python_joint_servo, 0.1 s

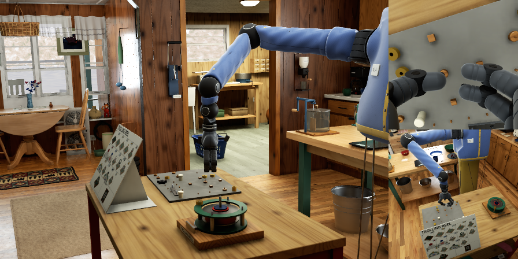R joints 106 50 -132 107 -60 0 62, 703 -397 910, 1 -2 -100, 15 99 -2, 17, tips 0 -21 158, 15 19 160, -15 19 160. Torso joints 807. Base. Camera 1014 1394 1396, -13 -98 -17, -99 14 -3
arm.servo_j([1.843, 0.881, -2.297, 1.862, -1.045, 0.001, 1.077])
arm.gripper.move(0.017)
arm.move_thumb(0.000, -0.021, 0.158)
arm.move_index(0.015, 0.019, 0.160)
arm.move_middle(-0.015, 0.019, 0.160)
torso.move(0.807)
base.move(0.000, 0.000, 0.000)

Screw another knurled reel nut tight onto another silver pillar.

arm.servo_j([1.826, 0.990, -2.278, 1.850, -1.073, -0.032, 0.746])
arm.move_thumb(0.000, -0.020, 0.158)
arm.move_index(0.015, 0.020, 0.160)
torso.move(0.809)
